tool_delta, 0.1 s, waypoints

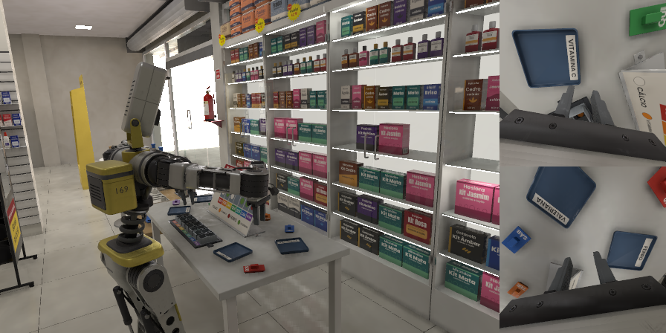R 15 488 1288, 0 100 0, -51 0 -86, 40. L -343 526 1687, 7 100 1, 98 -7 -17, 32. Base. Camera 589, -1 20 98, 100 5 0

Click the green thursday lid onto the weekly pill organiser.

R500500500500500499500 L542504501495502444500 B500500500
